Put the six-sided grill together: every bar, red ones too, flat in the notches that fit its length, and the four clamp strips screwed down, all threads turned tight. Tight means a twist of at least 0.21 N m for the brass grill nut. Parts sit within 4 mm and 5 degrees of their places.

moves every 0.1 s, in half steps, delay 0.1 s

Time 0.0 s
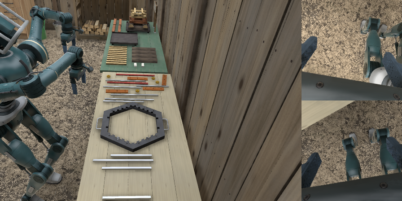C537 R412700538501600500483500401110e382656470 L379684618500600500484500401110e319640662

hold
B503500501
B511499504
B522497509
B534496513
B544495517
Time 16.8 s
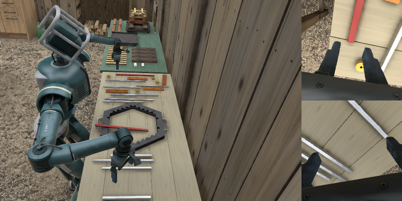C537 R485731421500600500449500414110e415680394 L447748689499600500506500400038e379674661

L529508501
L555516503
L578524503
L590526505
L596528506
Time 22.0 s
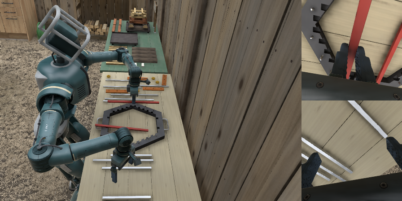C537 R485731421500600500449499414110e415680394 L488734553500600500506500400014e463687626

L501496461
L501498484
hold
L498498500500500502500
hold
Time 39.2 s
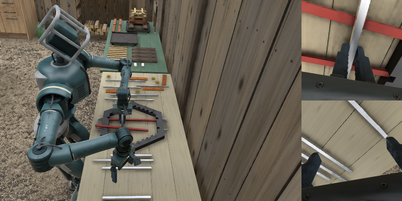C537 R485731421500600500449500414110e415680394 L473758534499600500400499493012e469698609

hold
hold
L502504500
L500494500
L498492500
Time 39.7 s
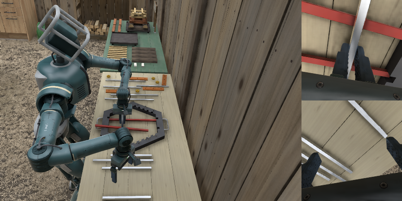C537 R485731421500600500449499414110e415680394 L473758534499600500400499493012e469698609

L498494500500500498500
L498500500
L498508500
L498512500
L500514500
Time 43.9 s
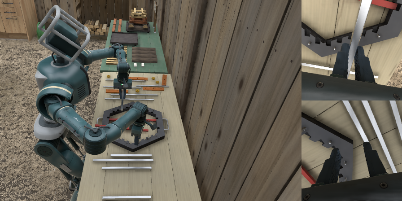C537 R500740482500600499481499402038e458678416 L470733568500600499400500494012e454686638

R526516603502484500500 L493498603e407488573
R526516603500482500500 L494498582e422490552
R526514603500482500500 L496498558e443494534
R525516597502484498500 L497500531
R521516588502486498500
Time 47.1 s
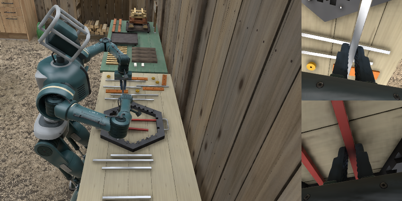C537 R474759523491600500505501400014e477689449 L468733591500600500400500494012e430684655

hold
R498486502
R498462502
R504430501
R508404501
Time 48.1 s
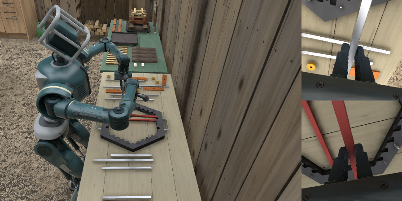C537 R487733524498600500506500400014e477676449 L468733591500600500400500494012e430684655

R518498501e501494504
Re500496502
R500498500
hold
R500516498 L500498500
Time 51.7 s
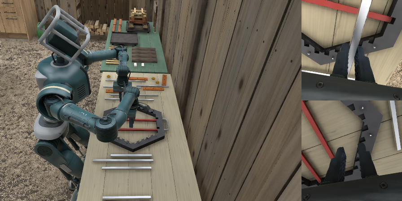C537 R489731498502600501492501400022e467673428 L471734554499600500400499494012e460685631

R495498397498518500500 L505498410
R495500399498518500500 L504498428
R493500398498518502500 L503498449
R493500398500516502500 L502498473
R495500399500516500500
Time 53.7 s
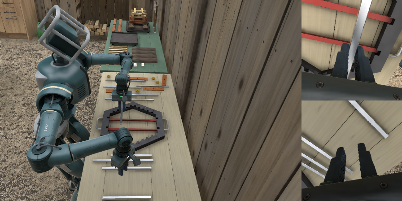C537 R485731421500600500449501414022e414680394 L472735534500600500400500494012e470686609

L498586498508500501500
L500586500e496536490
L500566500502500500500
L500538500
L500522500
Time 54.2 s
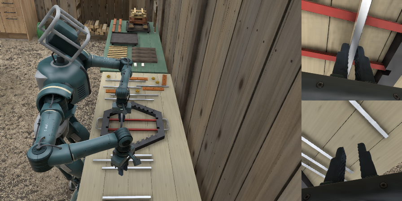C537 R485731421500600500449500414022e415680394 L472756534499600505400500494012e470695606

L500516500
L500514500
L500514500
hold
hold
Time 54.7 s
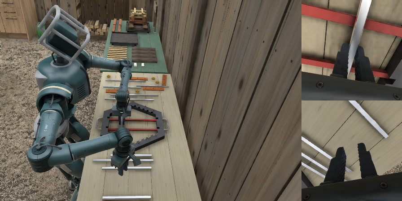C537 R485731421500600500449500414022e415680394 L472761534499600506400500494012e469698606

L500498500
hold
L500500500500500500510
L500500500500500500506
hold
hold
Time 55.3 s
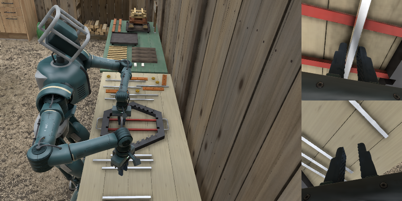C537 R485731421500600500449501414022e415680394 L472761534499600506400500494018e469698605

L500496500
L500476502
L501452504
L509428515
L519416529500498500500
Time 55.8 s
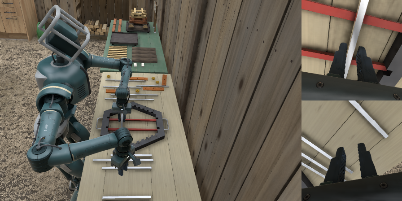C537 R485731421500600500449501414022e415680394 L472753534499600506400500494018e470696606

L533426549500486500500
L544448566500472500518
L554470578500458498500
L557488584497446496500e467486569
L557498586497440496500
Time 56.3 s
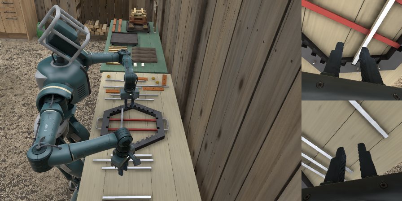C537 R485731421500600500449501414022e414680394 L483738551499600505405501469033e466687619

L559506585498440498500
L559510583500440498500
L557512584499440496500
L557514584497440496500
L557516584498442498500
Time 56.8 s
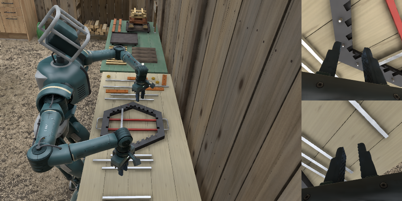C537 R485731421501600500449501414022e414680394 L499740575500600502438502422036e457687634

L559516583498442498500
L559516581498442498500e485498517
L554518578498444498500
L549516571500448500500
L538514556500460500500
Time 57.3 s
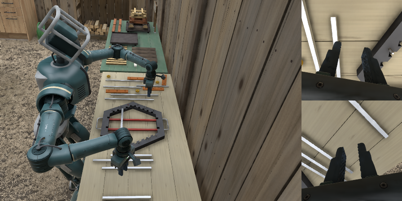C537 R485731421501600500449501414022e414680394 L514745597500600500488500401036e452688639

L527510540500472498500
L514506522500484498500
hold
L502500500
hold
L496500499500500500490
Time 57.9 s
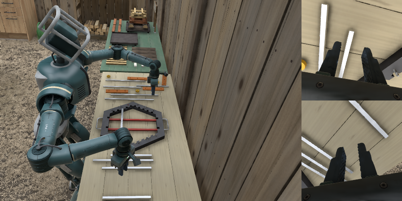C537 R485731421501600500449501414022e415680394 L519747605500600500507500400036e452689639

L475506498
L453514498
L433520497
L418522496500502502500
L414524496
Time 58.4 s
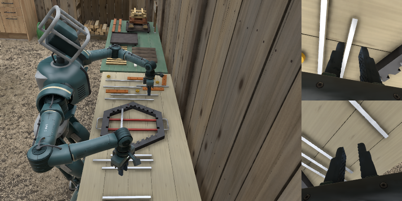C537 R485731421500600500449501414022e415680394 L510750604501600500507500400026e446690644

L414524496e449498535
L418524496
L424522497
L428520496
L437520497
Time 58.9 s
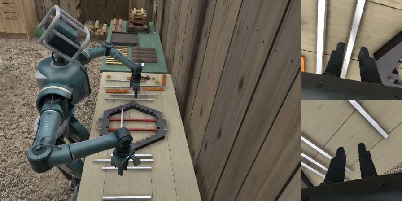C537 R485731421500600500449501414022e415680394 L487756603500600500506500400026e432691654

L461528499
L488532500500500502500
L500528500
L502518500
L502508500
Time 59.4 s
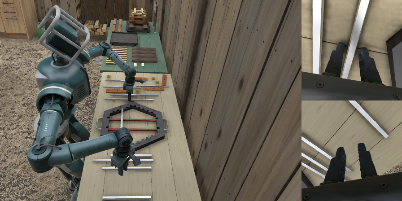C537 R485731421500600500449500414022e415680394 L478763603499600500506500400026e427693656

hold
hold
L500500500
L500500500500500500474
hold
hold
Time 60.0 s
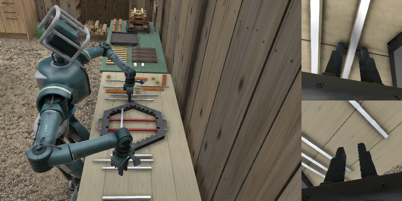C537 R485731421500600500449501414022e415680394 L479764603499600500506500400023e428693655

hold
hold
hold
L500496500
L500482500
L500462500
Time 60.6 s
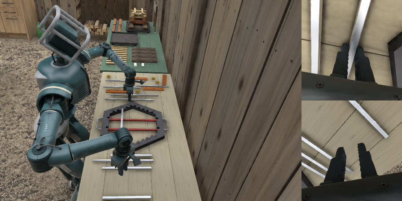C537 R485731421500600500449500414022e415680394 L478764603499600500506500400012e428693655

L500440498
L500424498
L499420496e499474504
L500426488500502500500e510472498
L503434471500512500500
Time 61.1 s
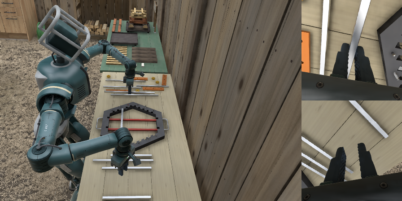C537 R485731422500600500449500414022e415680394 L479746602499600500506500400012e427688656

L504444453500526500500
L506460438500538500500
L508474430500548498500
L508484428500552498500
L508490426500550500500
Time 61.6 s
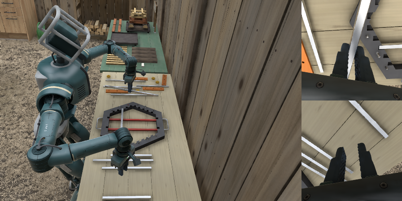C537 R485731421500600500449500414022e415680394 L480735586500600500473500404012e438685651

L507496424500550500500
L507498424500552500500
L508498426500552500500e552498448
L508496426498550500500e548494447
L510496425498550498500e545496444
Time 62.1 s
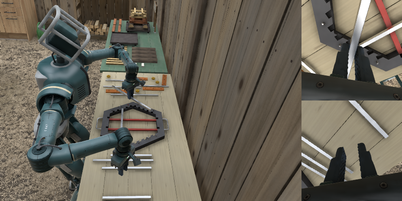C537 R485731421500600500449500414022e415680394 L483734566499600500430500428012e454686637

L507498424500552498500e544500438
L507498424500552500500e541500434
L508498426500550500500e536496437
L507498432500546500500
L507496436498542498500
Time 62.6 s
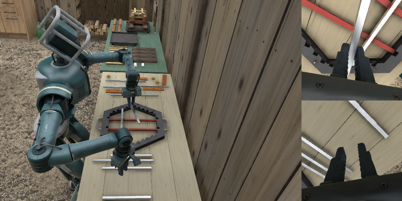C537 R485731421500600500449500414022e415680394 L485734545499600500405499470012e466685620

L505496448498534498500
L504496463500524500500
L503498481500514500500
hold
hold
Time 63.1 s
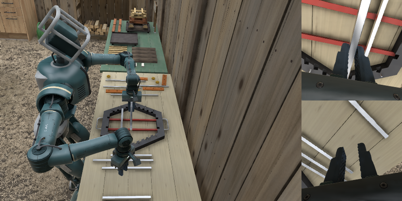C537 R485731421500600500449501414022e415680394 L486734534499600500400499494012e471685608

hold
L498530500500498500500
L498564500500496500500
L498584500500498500500
L498586500500502500500
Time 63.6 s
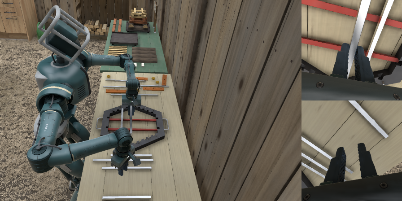C537 R485731421500600500449500414022e415680394 L486744535500600500400500492012e470689609

L498566500
L500538500
L500522500
L500516498
L500512498e501498496
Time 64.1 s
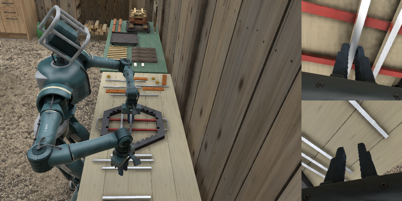C537 R485731421500600500449501414022e415680394 L485758535499600500400499494012e469698608

L500512500
L500508502
hold
hold
L500500500500500500510
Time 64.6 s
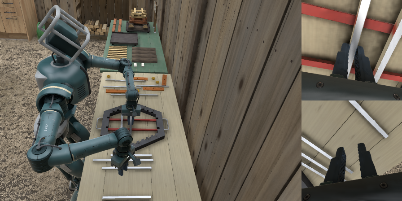C537 R485731421500600500449501414022e415680394 L486761535500600500400500494012e469698608

L500500500500500500506
hold
hold
L500488500
L500464500
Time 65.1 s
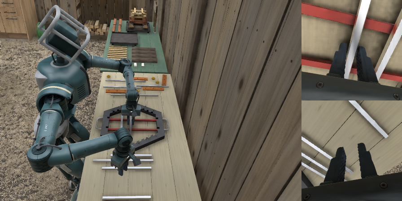C537 R485731421500600500449501414022e415680394 L486761535500600500400500494018e469698608

L503438508
L510420521
L519420541500494500500
L529436562500482500500
L538458577500468500518
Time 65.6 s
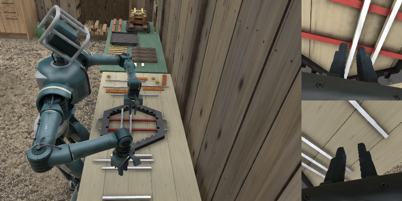C537 R485731421500600500449501414022e415680394 L489742541500600500401500490018e469690613

L543476586500456500500
L546492590500450500500e471488556
L546500592500448500500
L546506592500446500500
L544510590500446500500
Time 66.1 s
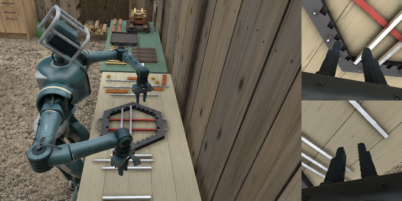C537 R485731421500600500449501414022e414680394 L501738566500600500415500448036e461686628

L546510590500448500500
L546510590500448500500
L546512590502448500500
L544514590502448500500e487496517
L544514590500448500500
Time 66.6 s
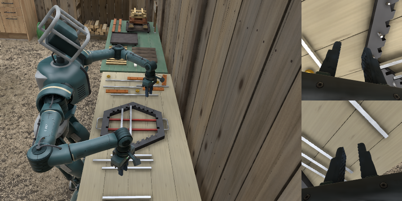C537 R485731421501600500449501414022e414680394 L513741591500600500451500413036e454688637

L546514590500446500500
L545516586500448500500
L540516580500454498500
L534514569500460498500
L527512552500468500500
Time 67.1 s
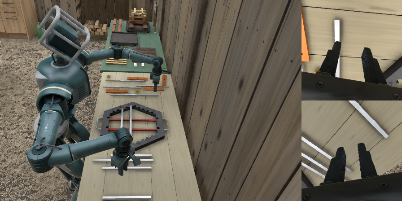C537 R485731421501600500449501414022e415680394 L524746615500600499496499400036e453688639

L518508531502480500500
L506504513
L501500504
hold
hold
L477506498500500500490
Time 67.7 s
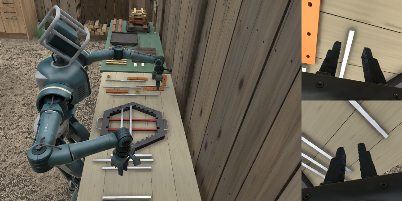C537 R485731421500600500449501414022e415680394 L527747621500600500509500400036e454689637

L451514496
L430520496e449502547
L420522493e443498548
L415526492
L416526494
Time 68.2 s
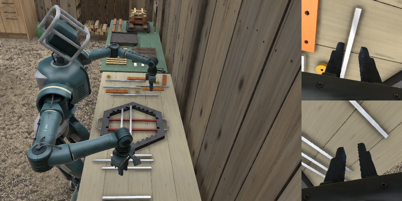C537 R485731421500600500449501414022e415680394 L514751619501600500509500400026e443690647

L420522495
L426520494
L430520494500502502500
L436522495
L461528499
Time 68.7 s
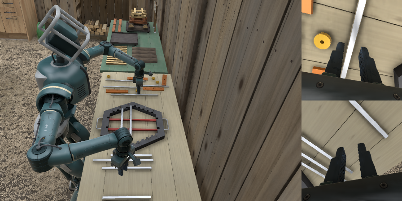C537 R485731421500600500449501414022e415680394 L492757618500600501508500400026e428690656

L488532500
L500526500
L502518500
L500510500
hold
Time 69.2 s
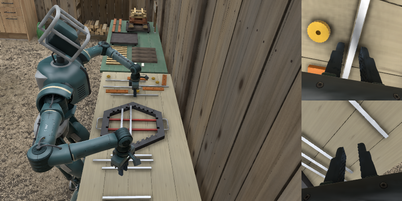C537 R485731421500600500449501414022e415680394 L487764617500600500508500400026e425692657

hold
hold
L500500500500500500474
hold
hold
hold
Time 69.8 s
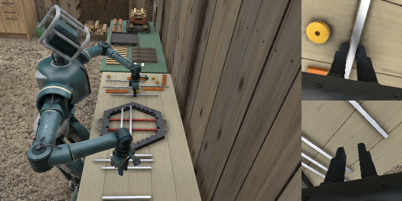C537 R485731421500600500449501414022e415680394 L487764617500600500508500400013e425692657

hold
hold
L500486500
L500466500
L502438500
L500412498
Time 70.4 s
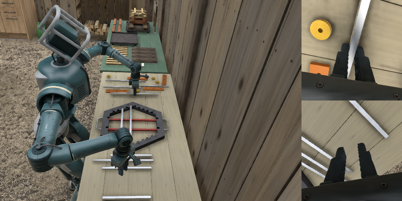C537 R485731422500600500449500414022e415680394 L487760618500600500508500400012e425691657

L500404488500506500500e504472501
L501408471500518500500e514474498
L503426449500532500500e531484489
L506450426500544500500e547490480
L505470412500550500500e558494472
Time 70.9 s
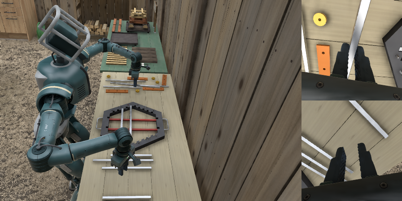C537 R485731422501600500449500414022e415680394 L488737609500600500490500400012e427685656

L506484406500552500500e563500465
L506492404500554500500e568502456
L506496404500552500500e567500452
Re502500500 L506498404498552500500
L506496404498552500500
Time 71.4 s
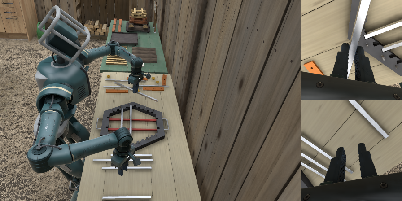C537 R485731421500600500449500414022e415680394 L489735583499600501443500418012e445685646

L506496404500552498500
L506500404500552500500
L508498405500552500500
L506498406498550500500
L504496408498548498500
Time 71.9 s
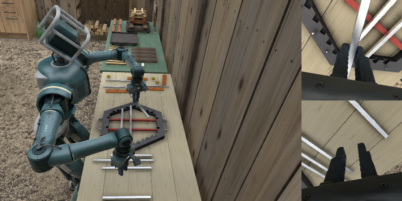C537 R485731421500600500449500414022e415680394 L491734556499600501410499456012e462685627

L505498412500548498500
L506498426500540498500
L504496442498530500500
L502496465498518500500
L502496486500508500500
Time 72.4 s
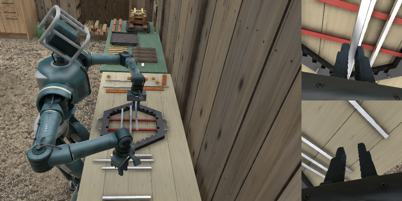C537 R485731421500600500449500414022e415680394 L493734536499600500400499492012e471686609

L500498498
hold
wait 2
L500530500
L500564500
L498586502
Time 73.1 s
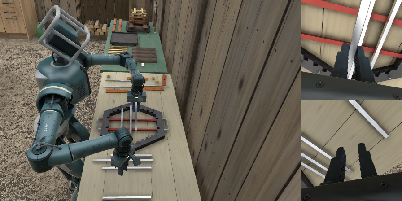C537 R485731421500600500449501414022e415680394 L493737535499600500400499494012e471687607

L500586500498500498500e493538505
L500564500
L500538500
L500522500
L500516500
